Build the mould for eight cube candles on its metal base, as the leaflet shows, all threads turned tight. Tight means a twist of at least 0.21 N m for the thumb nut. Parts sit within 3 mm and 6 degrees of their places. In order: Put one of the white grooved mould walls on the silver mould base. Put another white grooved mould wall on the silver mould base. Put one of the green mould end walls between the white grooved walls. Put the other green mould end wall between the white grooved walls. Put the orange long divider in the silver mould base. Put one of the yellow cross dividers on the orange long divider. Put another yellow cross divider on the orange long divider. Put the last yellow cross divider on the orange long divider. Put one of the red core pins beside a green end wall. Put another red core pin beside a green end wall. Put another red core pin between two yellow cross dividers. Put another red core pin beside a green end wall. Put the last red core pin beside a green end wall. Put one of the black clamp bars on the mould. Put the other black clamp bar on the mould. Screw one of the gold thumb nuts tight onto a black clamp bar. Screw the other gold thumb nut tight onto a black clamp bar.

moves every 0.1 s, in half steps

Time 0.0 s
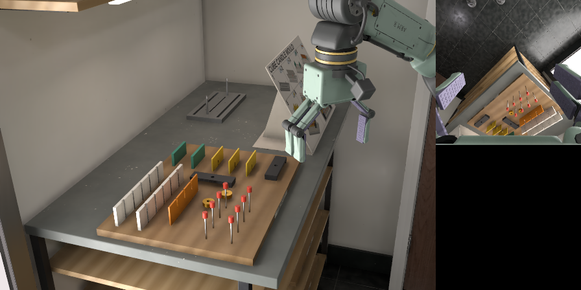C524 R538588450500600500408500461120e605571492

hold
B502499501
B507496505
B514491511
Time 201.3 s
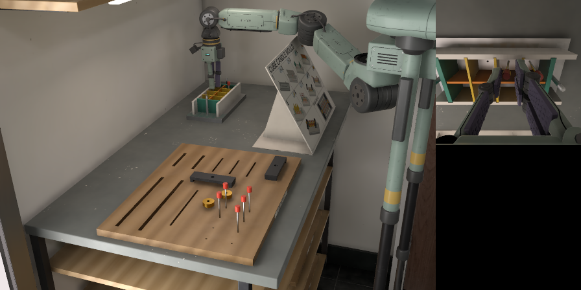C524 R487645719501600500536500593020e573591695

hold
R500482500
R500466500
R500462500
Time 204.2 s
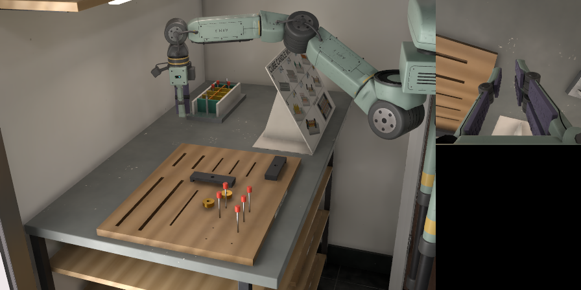C524 R463637623501600500502499600020e552579622

B465533573
B465532572
B468530566
B471527560
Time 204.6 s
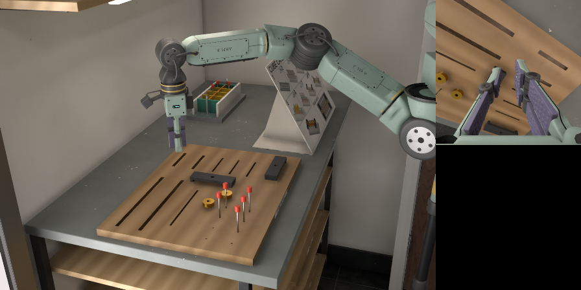C524 R465637561501600501481499598020e553579580

B475524553
B480520543
B485516533
B490510521
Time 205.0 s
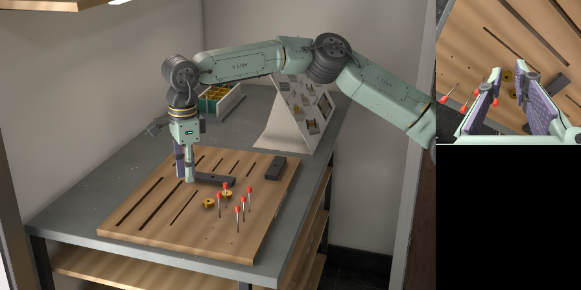C524 R473637523501600501467499595020e558579553

B496504509
hold
hold
hold
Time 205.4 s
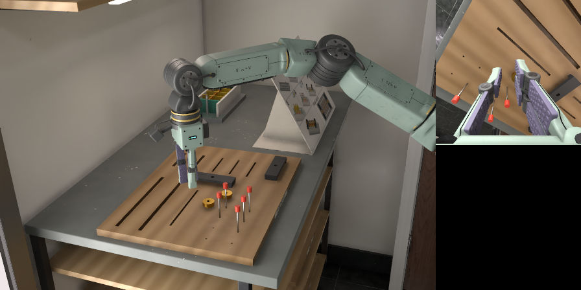C524 R474637519501600501466499594020e558579550

hold
hold
hold
R520500484500482500504e508502518
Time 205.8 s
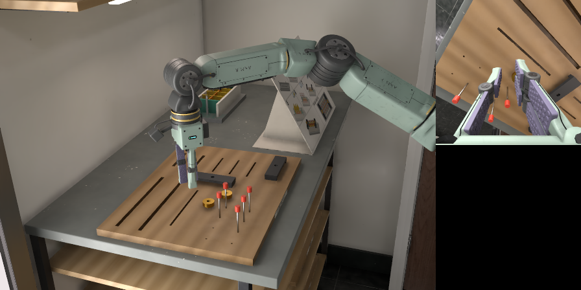C524 R474637519501600501465499594020e558579550

R545502467500462500500e514506538
R567502450498440500500e516518555
R582500439498426500500e509536560
R585500436498422500500e504548554
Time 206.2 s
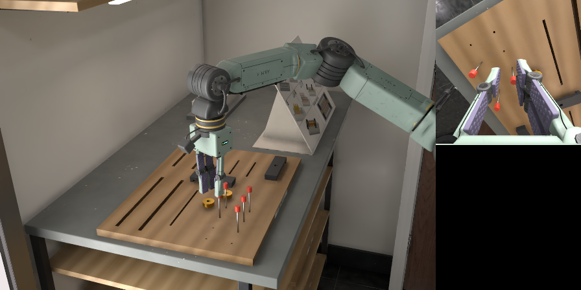C524 R490637508500600501426500568024e561583561

R580500441498426500500e502536535
R560506457500442498500e502518517
R535512475500462498500
R513510489499482498500
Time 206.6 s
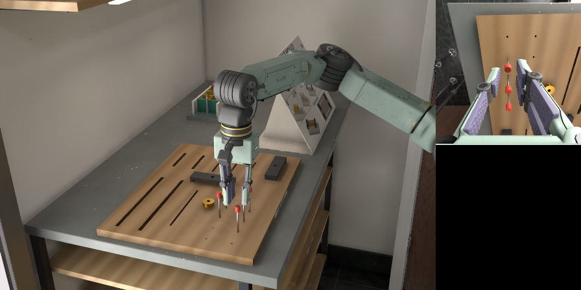C524 R501639500500600501406499535024e562588566

hold
R500500500
R500500500500500500500
R500502500500500500495
R500512500
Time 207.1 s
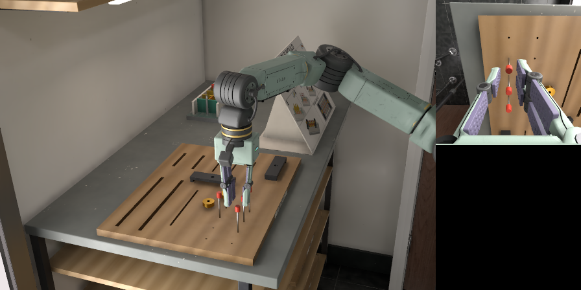C524 R501639500500600500406500535024e561588566

R500522500
R500524500
R500518500
hold
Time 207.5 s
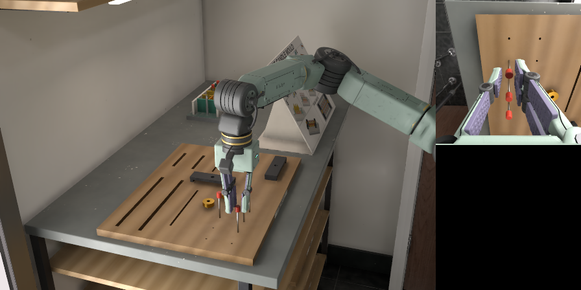C524 R501643500500600500406500535019e561590567

hold
R500500500500500500481
hold
hold
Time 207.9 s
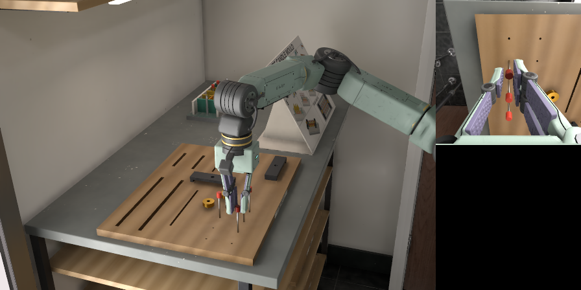C524 R501644500500600500406500535011e561590567

hold
hold
hold
hold
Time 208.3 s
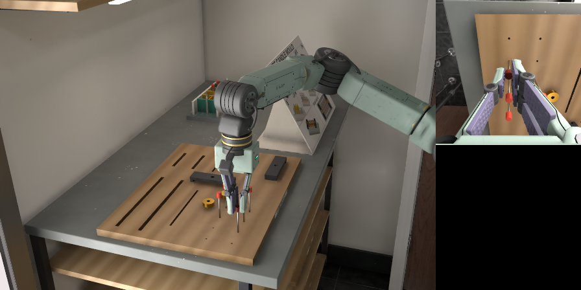C524 R501644500500600500406500535009e561590567

hold
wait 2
R500500502
hold
R500502502
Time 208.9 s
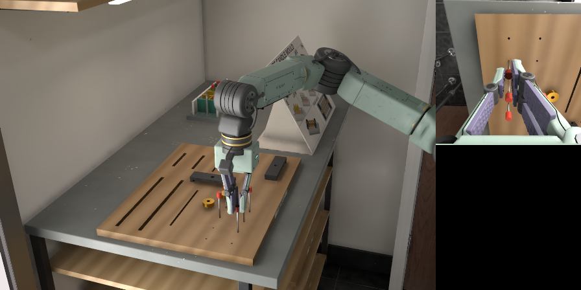C524 R501644500500600500406500535009e561590567

hold
hold
R500482500500502500500
R500460502500508500500
R494430509500528500500
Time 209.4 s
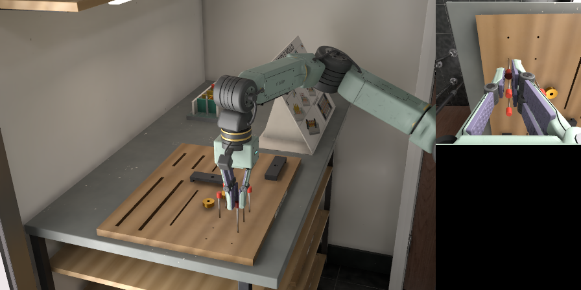C524 R501640500500600500407500538009e562588567

R487414520500546500500e501478486
R471410545502562500500e503482488
R455426569502570499500
R448460582500568498500
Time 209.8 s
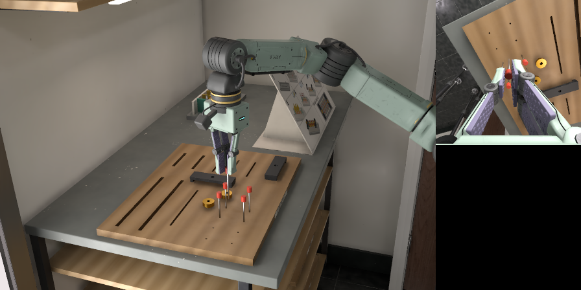C524 R495622509501600500432500573009e563583564

R448496580500560500500
R464526555501544502500
R484538525501530502500
R497526503502516500500
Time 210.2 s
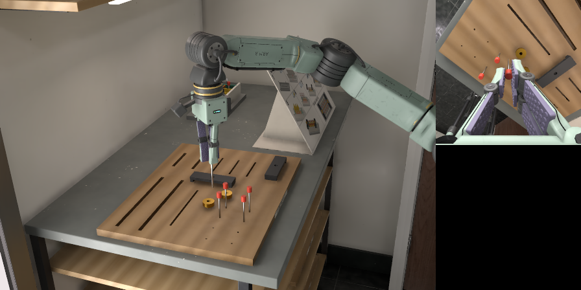C524 R487625521500600500461500592009e563584565

R500510500
hold
hold
B501499497
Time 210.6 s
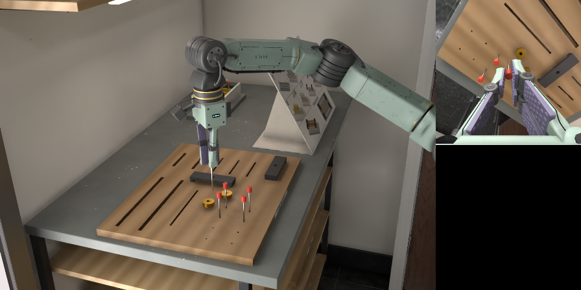C524 R487626521501600500463500593009e563584565

B505495490
B510490479
B515485467
B519481456
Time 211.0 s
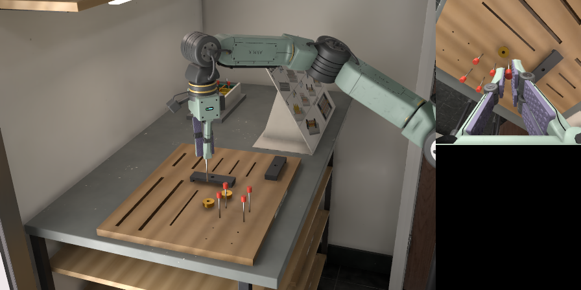C524 R483626536501600501469500595009e561584576

B522477447
B525473440
B528469434
B530467430
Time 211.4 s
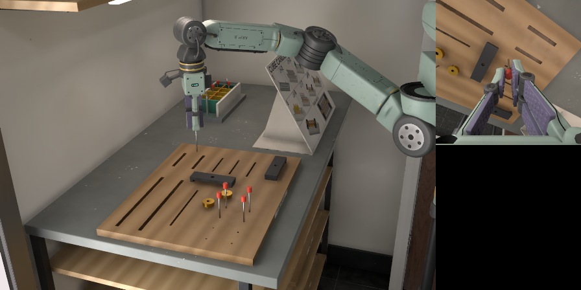C524 R476626576501600500483500599009e559585608

B532466425
B531466425
B531466425
B530467428
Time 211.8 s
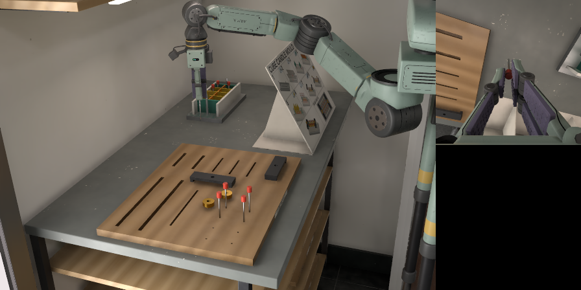C524 R478626643501600500509500600009e566585649

B528469432
B526471436
B524475444
B520479453
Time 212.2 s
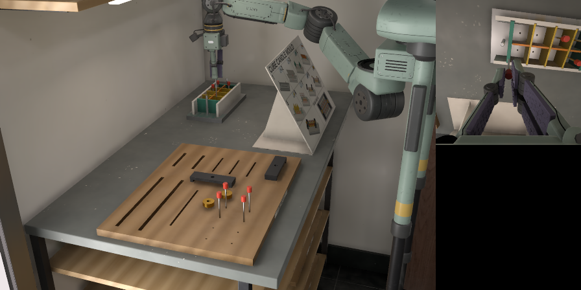C524 R492626693501600499528500596009e578585681

B516484463
B511488474
B507494485
hold
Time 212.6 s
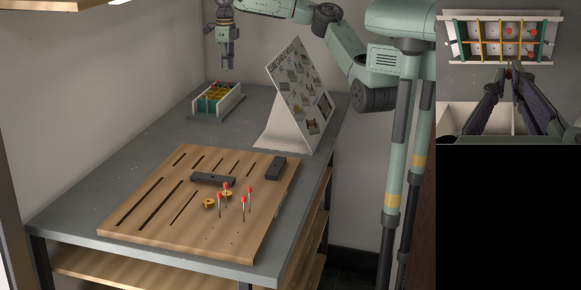C524 R500626713501600499536500593009e586585695

hold
hold
hold
hold
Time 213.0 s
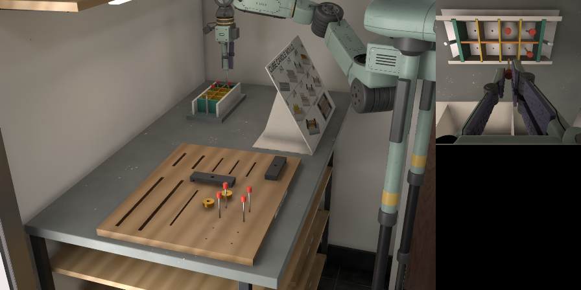C524 R500626714501600500536500593009e586584695

hold
hold
R491512505
R483526510
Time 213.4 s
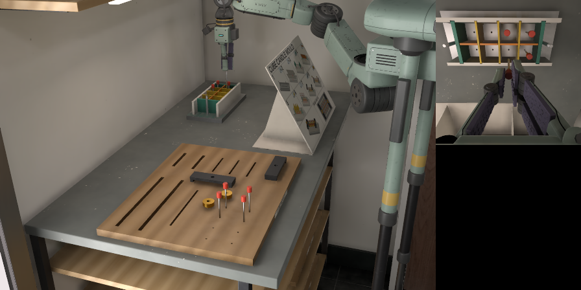C524 R499627715501600500536500593009e585585695

R486544508
R493552504
R499544503
R500528500
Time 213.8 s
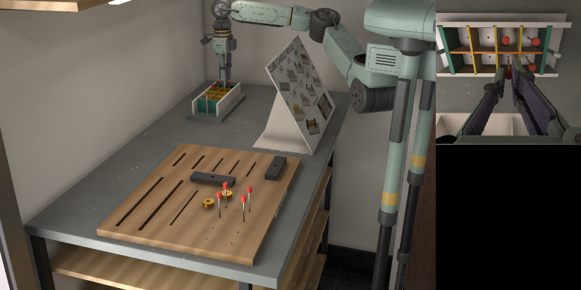C524 R498637716501600500536500593009e584589697

R500514500
hold
R502500499
hold
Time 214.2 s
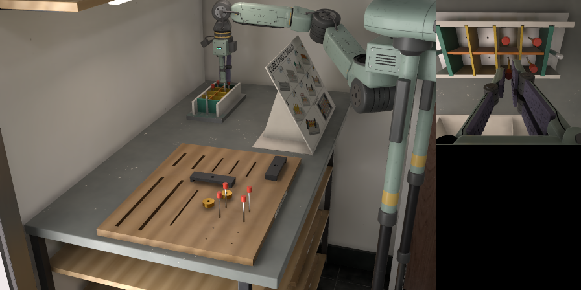C524 R498638715501600500536500593009e585590697

hold
R499502498
R499506498
R500508500
R500510500
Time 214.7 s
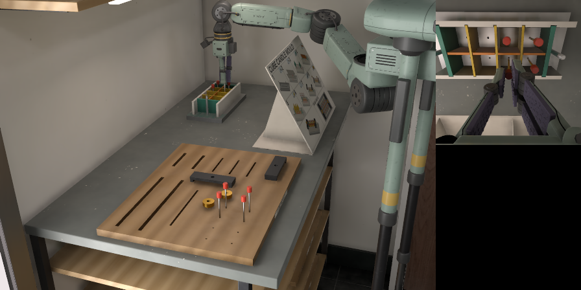C524 R498639715501600500536500593009e585591697

R500510500
R500510500
R500510500
R500510500
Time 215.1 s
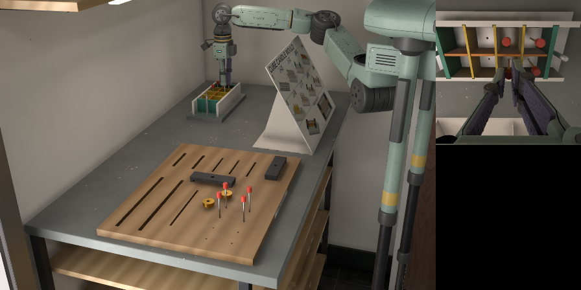C524 R498641715501600500536500593009e585592698

R500510500
R500510500
R500510500
R500510500
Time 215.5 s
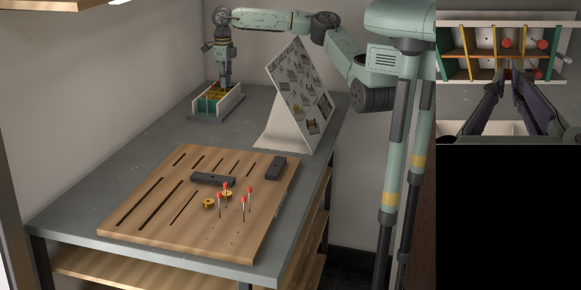C524 R498643715501600500536500593009e585592698

hold
hold
hold
hold
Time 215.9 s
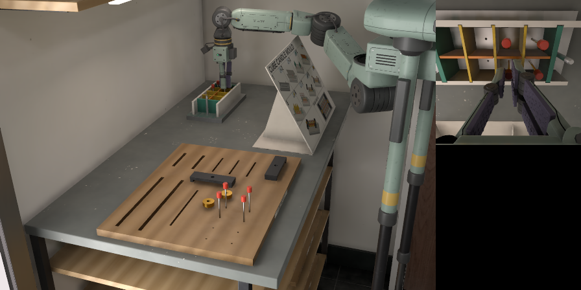C524 R498644715501600500536500593009e585593698

R500502500500500500511
hold
hold
hold
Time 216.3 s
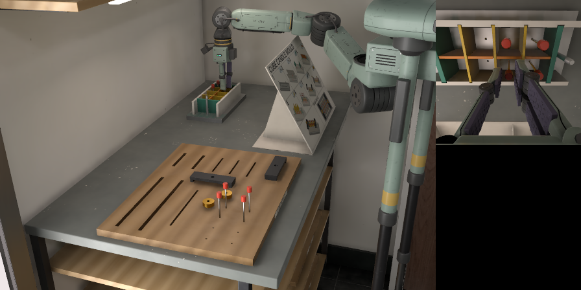C524 R498645715501600500536500593020e585593698

hold
hold
hold
hold
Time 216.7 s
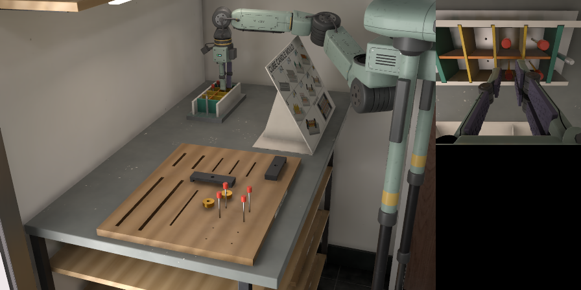C524 R498645715501600500536500593020e585593698

R502500499
hold
hold
hold
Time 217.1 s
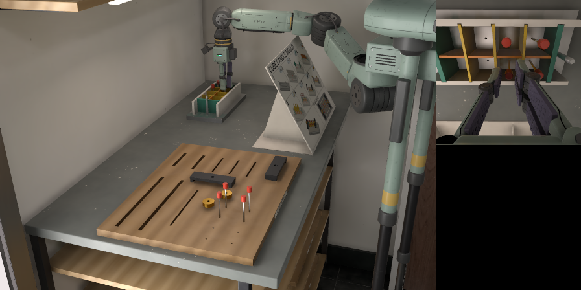C524 R498644715501600500536500593020e586593698

R499482498
R499466498
R500464500
R500472500
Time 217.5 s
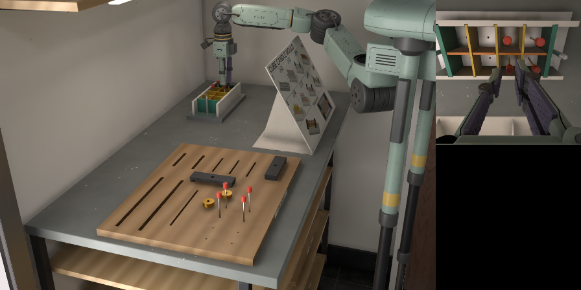C524 R498639715501600500536500593020e585590697

R500484500
hold
hold
hold
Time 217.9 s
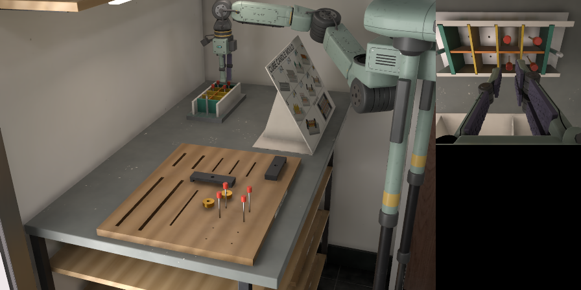C524 R498637715501600500536500593020e585590697

B499502503
B496506511
B492513523
B488519536
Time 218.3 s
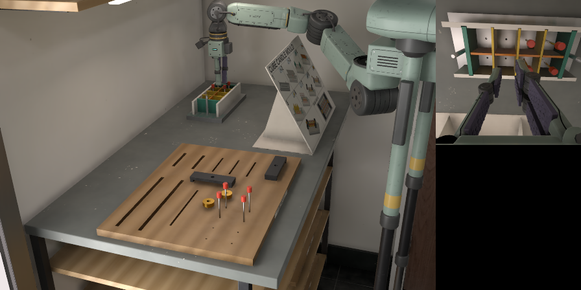C524 R493637707501600499533500594020e581590692

R498498496 B485525547
B482530555
B479534562
B476537569
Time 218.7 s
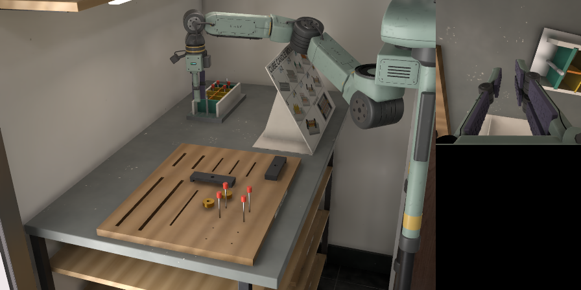C524 R475637664501600500517500599020e564590664

B475538572
B475538573
B475538573
B476537570
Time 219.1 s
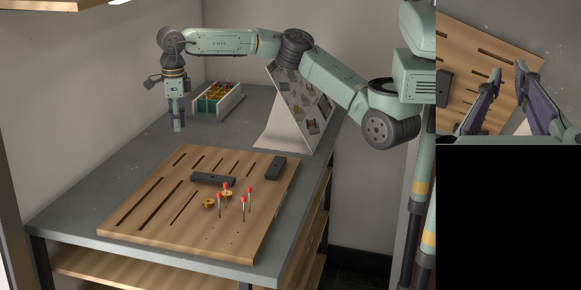C524 R461637595501600500492500600020e548590622

B478534563
B481530557
B484525549
B487520539
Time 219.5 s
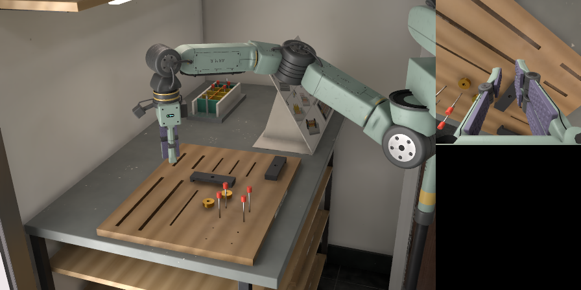C524 R461637548501600501476500597020e543590587

B491515527
B496508514
hold
hold
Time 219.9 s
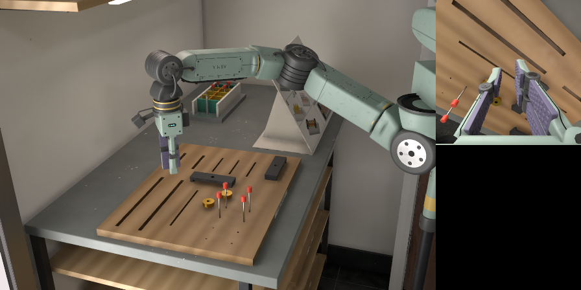C524 R462637538501600501472500596020e542589576

hold
hold
hold
hold
hold
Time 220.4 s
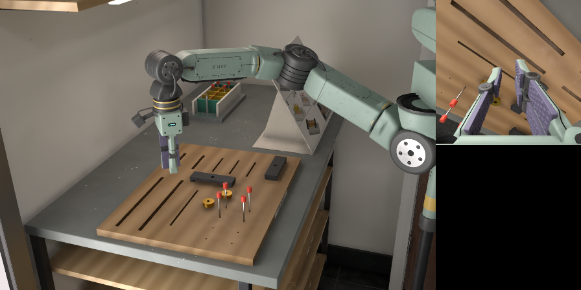C524 R462637538501600500472500596020e542590576

R516500488500486500504
R534500474500470500500
R552500459500454500500
R564500446500442500500
